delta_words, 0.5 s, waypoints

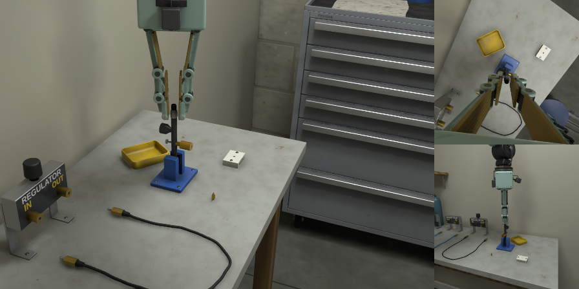R -72 436 939, 0 100 0, 100 0 2, 19. Camera 606, 1 48 88, 100 -3 0

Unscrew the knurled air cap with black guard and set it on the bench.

R near 1 cw 44
